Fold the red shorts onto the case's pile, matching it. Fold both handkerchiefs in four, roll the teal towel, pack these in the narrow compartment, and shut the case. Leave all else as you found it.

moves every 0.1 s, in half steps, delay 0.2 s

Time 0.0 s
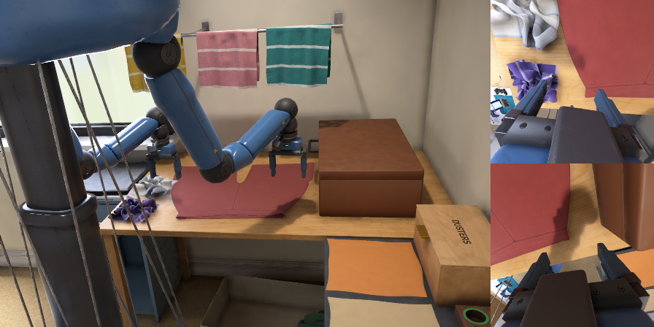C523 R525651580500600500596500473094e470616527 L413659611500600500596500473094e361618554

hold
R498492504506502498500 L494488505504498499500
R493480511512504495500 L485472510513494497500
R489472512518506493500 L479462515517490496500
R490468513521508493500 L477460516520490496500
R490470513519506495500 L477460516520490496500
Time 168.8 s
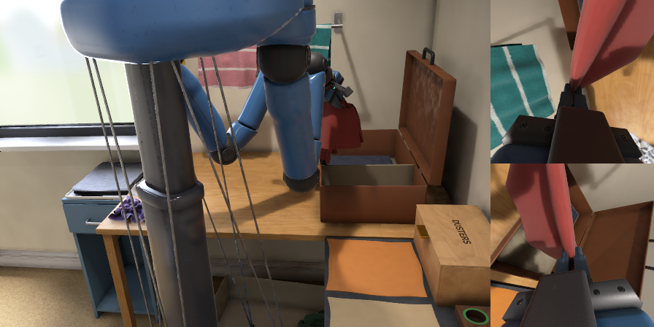C523 R575594584548567557554426541013e530621509 L543594627532562571447574459007e479620570

B500500443
B500500452
B500500461
B500500470
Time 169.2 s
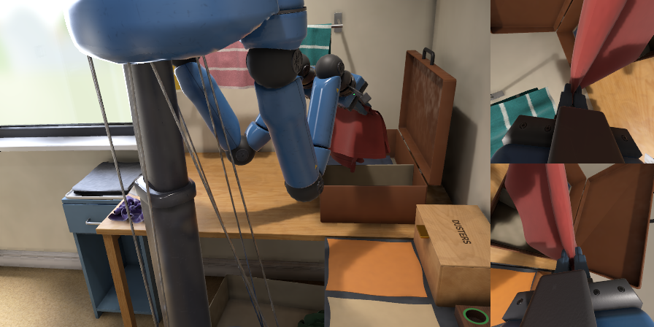C523 R588594562558567547561426530013e529621497 L565594610545562564440574470007e490620566

B500500480
B500500490
hold
hold
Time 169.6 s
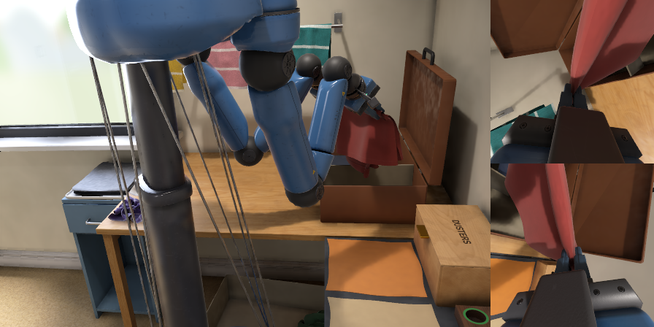C523 R592594552561567542563426525013e529621493 L573594602550562560438574475007e494620564

R500500500 L500500500500500500500
hold
R499498498
hold
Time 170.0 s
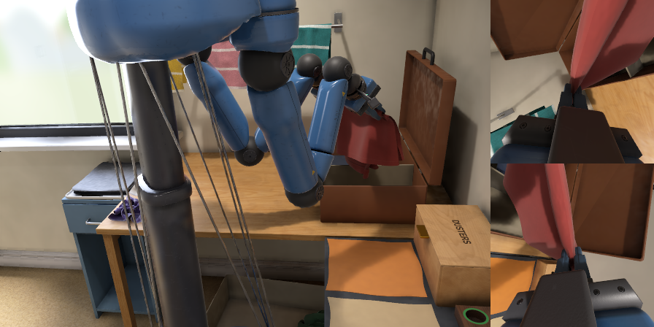C523 R592594552561567542563426525013e528621493 L573594602551562560438574475007e494620564

hold
L498498501
hold
hold
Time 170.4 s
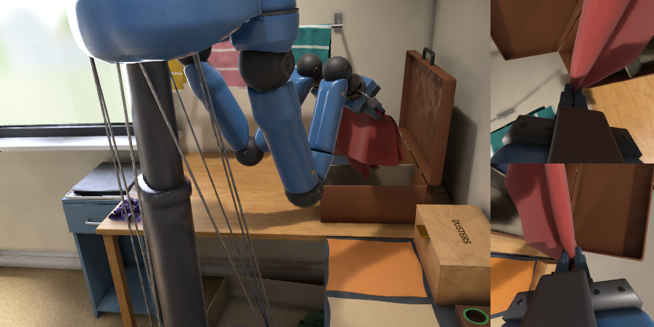C523 R592594552561567542563427525013e528621493 L573594601550562560438574475007e494620564

hold
hold
hold
hold
hold
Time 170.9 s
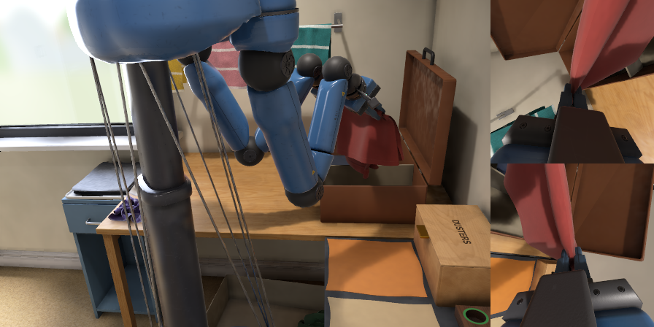C523 R592594552561567542563427525013e528621493 L573594602550562560438574475007e494620564

hold
R502498512503504500500 L510500515503502500500
R505498525503506500500 L520498527503506500500
R506498529503508500500 L524498535503508500500
R506500532503508500500 L525500536504508502500
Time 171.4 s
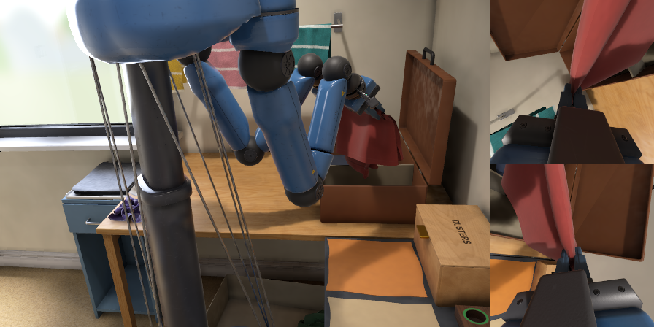C523 R593594555562567541564426523013e529621495 L575594604552562559438575477007e495620566

R506498532503508500500 L524500535504508502500
R504496530504508499500 L522498533504508502500
R503498529504508499500 L524496532504508499500
R503496529503508500500 L524496532504508499500
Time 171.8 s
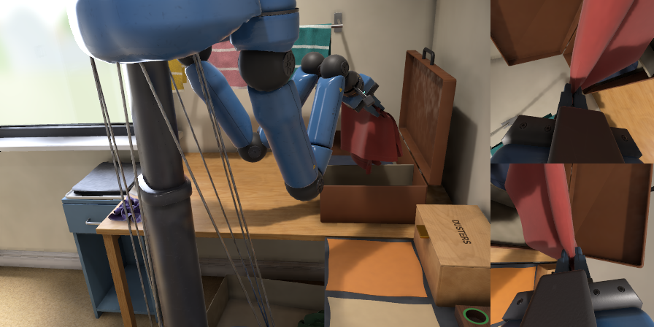C523 R594594562565566538565426518012e529619499 L580594612554561557435574482007e497618570

R503496529503508500500 L522498533504508502500
R504498530503506500500 L525498534504506502500
R507498530503506500500 L525498534503506500500
R510498531504508502500 L524500532503506500500
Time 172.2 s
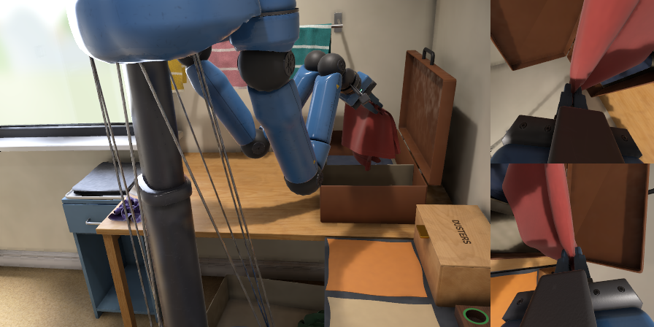C523 R595594568567565536566426513012e530617504 L586593620557560556434574488007e500617573

R510496531503508500500 L525498534504506499500
R510498531503506500500 L527498532503506500500
R510498531503506500500 L527498532503506500500
R511498529503506500500 L525498534503506500500
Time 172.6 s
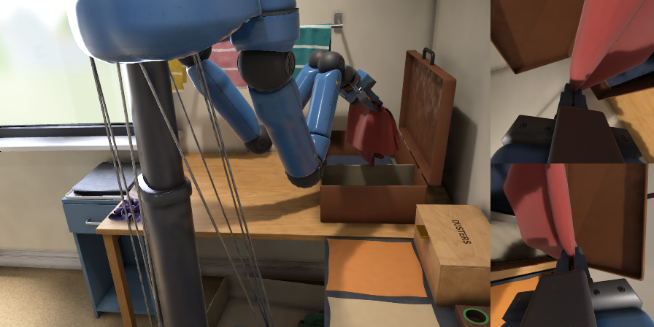C523 R597594576568565533567426508012e531614509 L592594627559560554433574492007e503615577

R511496532503506500500 L525500534503506500500
R510498531503506500500 L527498532503506500500
R510498531503506500500 L527498532504506502500
R511498529503506500500 L525496534506506501500
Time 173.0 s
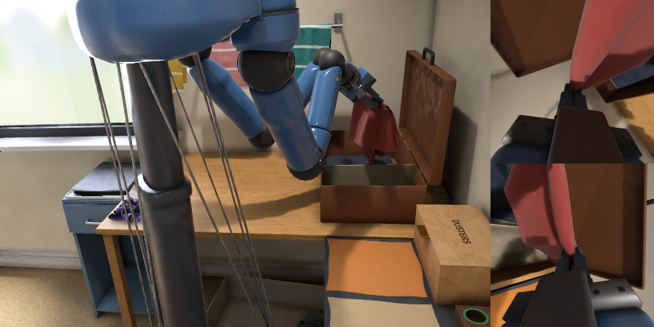C523 R600594583569565531568426504012e532611514 L598594634562559552432574496007e506612582

R511496529503506500500 L525498534504506499500
R510496531503506500500 L525498534503506500500
R511496532503506500500 L525498534503506500500
R511498532503506500500 L525498536503504500500
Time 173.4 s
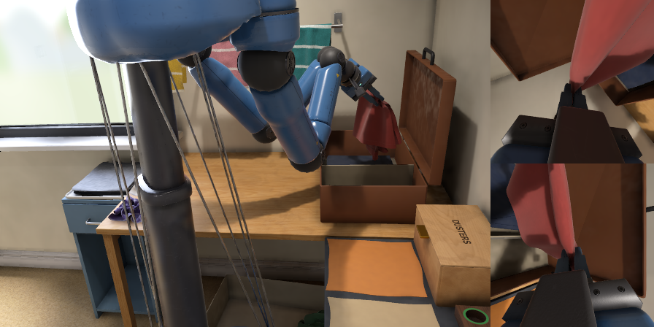C523 R603593590570565528568427499012e534607519 L604593642564559550432573501007e509608586

R511498535503506500500 L523500538503504500500
R512496539503504500500 L522498539503504500500
R512498539501504502500 L522498542
R513498541501504502500 L521496545503502500500
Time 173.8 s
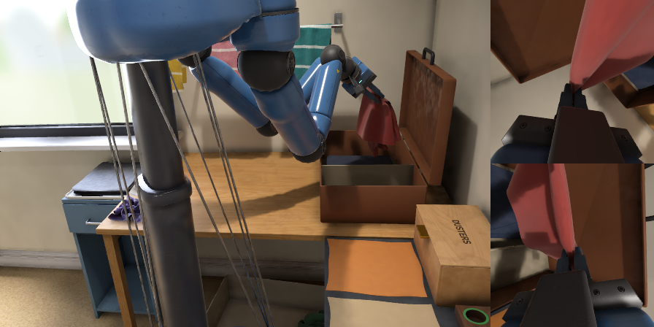C523 R606593598571565526568427496012e535602524 L609594650565558548432573504007e512604591

R513496541 L520498543503504500500
R513496541503502500500 L519500544
R513498541503504500500 L520498543502502499500
R513498541 L520498543503502500500
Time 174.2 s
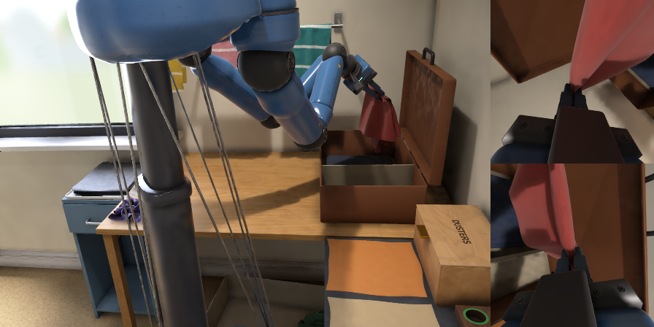C523 R609594609571566524569428493012e538595531 L614594661566558547431572506007e515599597

R512496542503502500500 L520498543503504500500
R512496542503504500500 L520498543
R513496541 L521498545501502502500
R512498537500502500500 L520498540501502502500
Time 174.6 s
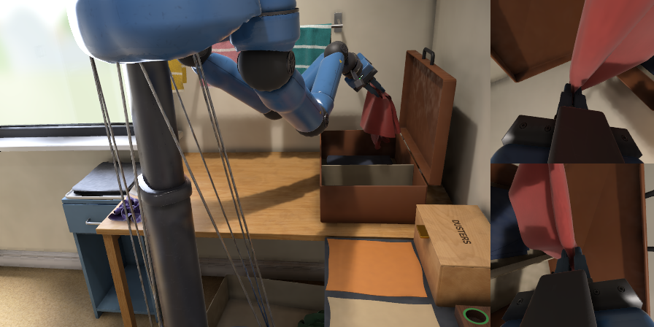C523 R612594618572566523569428491012e539586537 L618594669567558546431572509007e518593602

R507498521 L510496525
R501496504 L502498509
hold
hold
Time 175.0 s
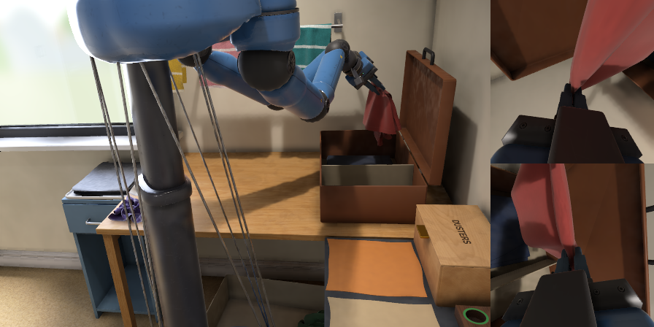C523 R614594624572566522569428491012e540580541 L621594675567559544431572509007e520587606

hold
hold
hold
hold
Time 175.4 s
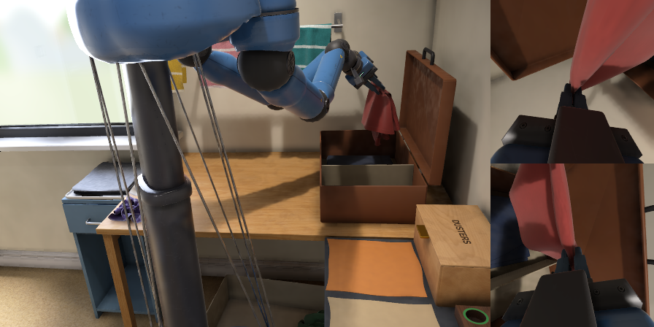C523 R614593623572566522569428491012e540580541 L621593675567559545431572509007e520587606

hold
hold
hold
hold
